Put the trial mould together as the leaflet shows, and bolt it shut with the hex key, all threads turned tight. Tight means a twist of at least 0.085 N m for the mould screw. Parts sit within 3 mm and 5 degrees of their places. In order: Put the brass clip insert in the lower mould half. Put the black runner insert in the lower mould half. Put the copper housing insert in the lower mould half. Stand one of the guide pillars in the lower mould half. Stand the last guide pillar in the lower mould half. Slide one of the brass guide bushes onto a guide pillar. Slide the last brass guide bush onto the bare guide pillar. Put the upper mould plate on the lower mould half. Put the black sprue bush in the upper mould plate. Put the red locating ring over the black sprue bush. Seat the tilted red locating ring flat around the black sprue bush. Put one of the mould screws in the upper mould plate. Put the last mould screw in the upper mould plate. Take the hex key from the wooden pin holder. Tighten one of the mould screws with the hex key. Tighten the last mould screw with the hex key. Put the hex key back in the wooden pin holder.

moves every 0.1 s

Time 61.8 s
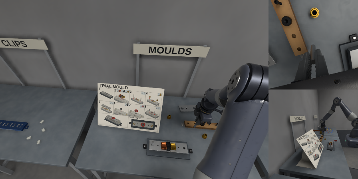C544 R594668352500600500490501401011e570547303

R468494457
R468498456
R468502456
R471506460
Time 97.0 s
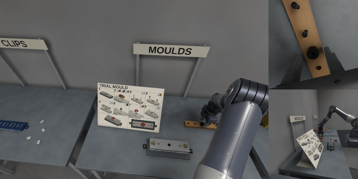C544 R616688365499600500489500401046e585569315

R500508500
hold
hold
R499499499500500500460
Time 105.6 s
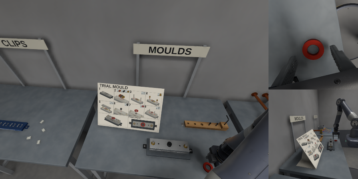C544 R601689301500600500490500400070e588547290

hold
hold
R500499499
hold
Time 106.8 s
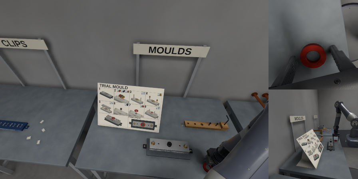C544 R601696301500600500490500400070e593554294

R499500499500501500460
R500500500500501500460
R500499500500500500460
R500499500500500500460
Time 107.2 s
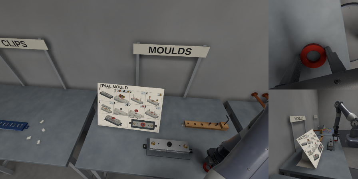C544 R601696301500600500490500401049e593554294

R499500499500500500460
R500500499500500500490
R500498500500500500490
R499487500500500500490
R496474502
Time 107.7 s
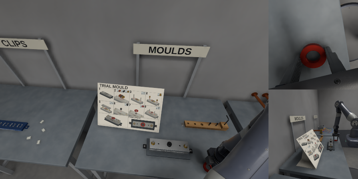C544 R601694301500600500490500401048e591552293

R486463506
R474459512
R464463517
R458471520
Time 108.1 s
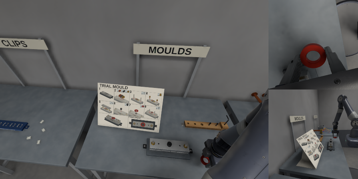C544 R591678306500600500489500401048e574539287

R454478523
R450484524
R450490524
R450494524
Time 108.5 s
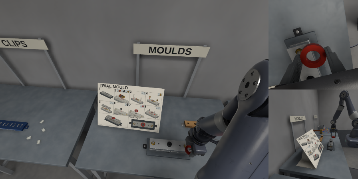C544 R571671316501600500490500401048e558534286

R452499524
R456503522
R468507516
R482508510
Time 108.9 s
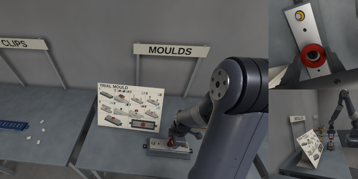C544 R553671325500600500490500401048e548536291

R492507504
R497504501
R500502500
hold
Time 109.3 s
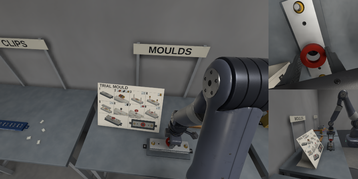C544 R550674327500600500489500401048e547537294

hold
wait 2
R500505500
R500510500
R501511499
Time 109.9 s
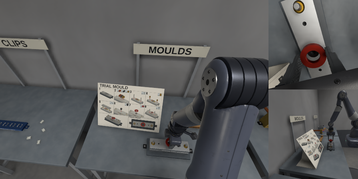C544 R550676327500600500489500401048e548538297

R501509499501499500500
R500510499
R500510499
R501506499
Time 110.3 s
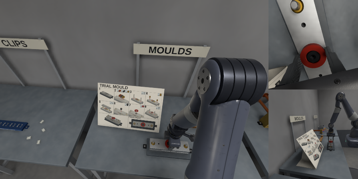C544 R550680327500600501490501400048e548541301

hold
R500500500
hold
R500500500500500500516
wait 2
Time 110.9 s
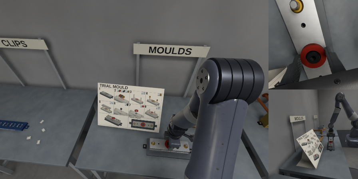C544 R550681327500600501490501400048e548542301

hold
hold
hold
hold
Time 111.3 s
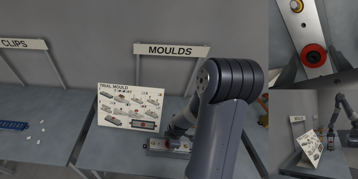C544 R550681327500600501490501400064e548542301

hold
R501498499500500500468
R502489500
R505479502
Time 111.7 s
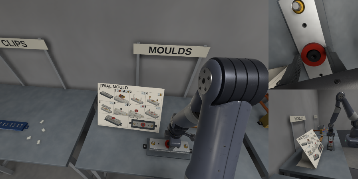C544 R551678327500600501490501400049e548540300

R518475508
R534477516
R545483524
R547490523
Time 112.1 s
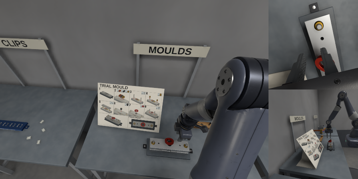C544 R565669334500600501490501400032e554537293

R548495523
R548498522
R548500523
R548501523
